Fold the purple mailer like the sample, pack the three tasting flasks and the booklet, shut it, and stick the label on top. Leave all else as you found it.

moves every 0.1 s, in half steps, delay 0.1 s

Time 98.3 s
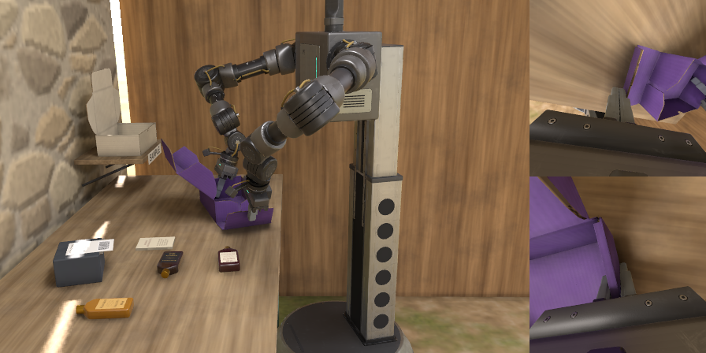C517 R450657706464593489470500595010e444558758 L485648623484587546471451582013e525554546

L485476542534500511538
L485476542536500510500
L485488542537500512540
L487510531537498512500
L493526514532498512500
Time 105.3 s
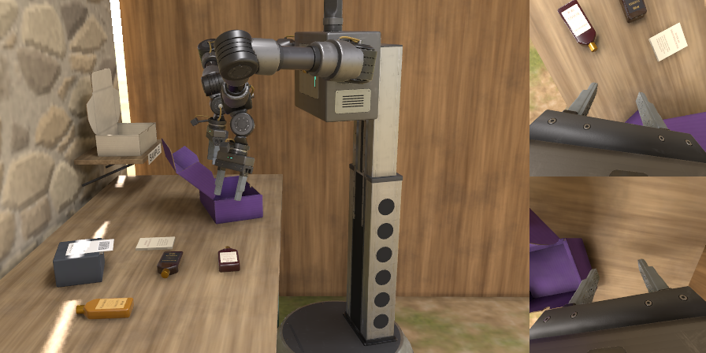C517 R446630736484598494467500594070e447533791 L469629608482595474412496547075e484524581

R496500527 L504522380510442493500e571522397
L504522380510442493506e575530404
R500502500 L505520381508440494500
L505516388508442494503
L503512411507454496500
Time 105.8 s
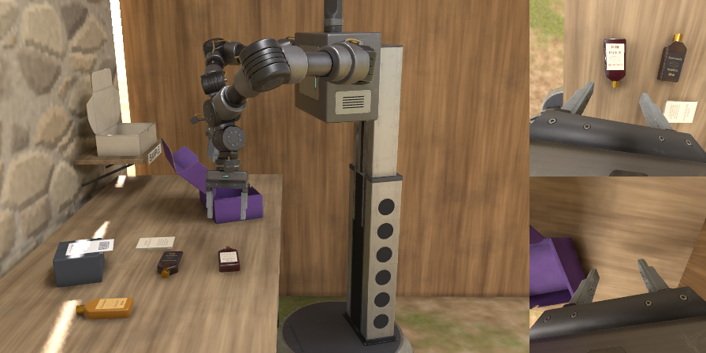C517 R445630738484599494467500594070e449533796 L470634580499597478400499502084e502530559

L503510436503468498500
L500506468502484499500
L501502490
hold
hold
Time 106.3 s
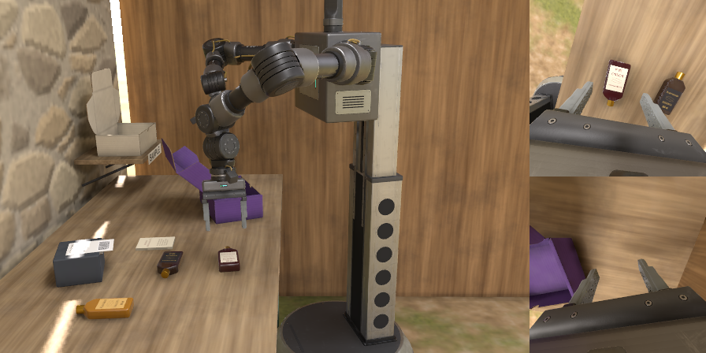C517 R445630738484599494467500594070e449533796 L471636572503598480401501487084e506531556

hold
hold
R503500501 L500500500
hold
hold
hold
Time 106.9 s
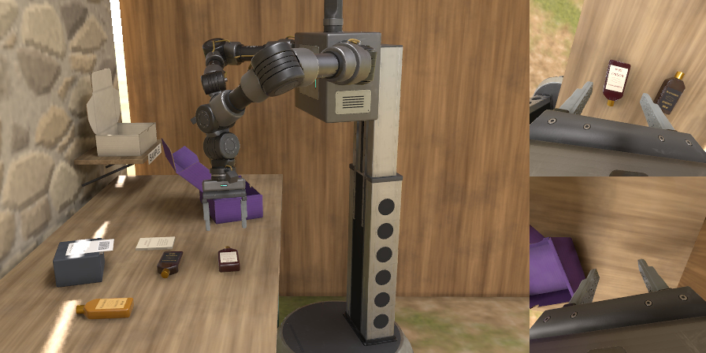C517 R446630738484599494467500594070e449533796 L471635572503598480401501487084e506531556

L504532499e502530496
L508568497498502501500e502558499
L509590496
L501584497
L502566499
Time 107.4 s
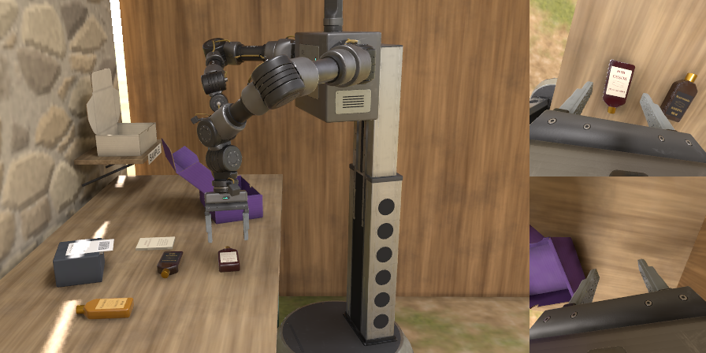C517 R446630738484599494467500594070e449533796 L472648571503598479401500488084e505543557

L500546500
R501500502 L501528502
L501518502
hold
hold
